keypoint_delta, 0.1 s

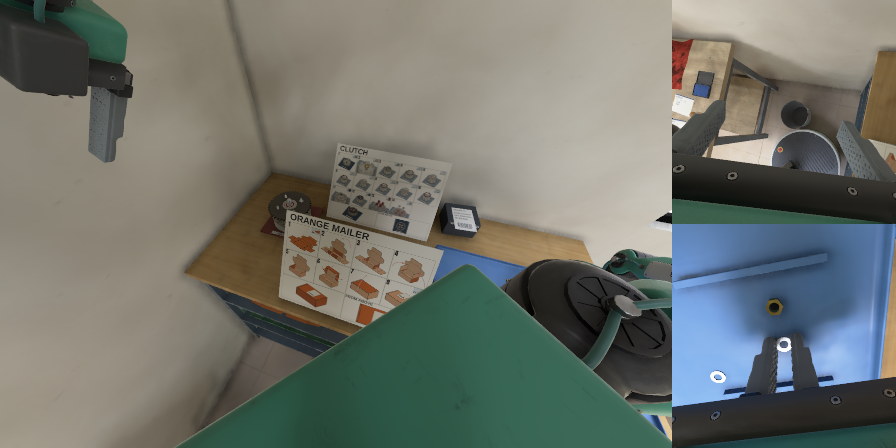R 751 697 287, 0 100 0, 32 0 95, 14. L -251 95 155, -56 80 -21, 25 40 88, 110. Base. Head -30 49. Camera 713, 0 75 66, 100 0 0

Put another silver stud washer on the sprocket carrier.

R500493500502500504499500495 L500500500 B500500500 E501500
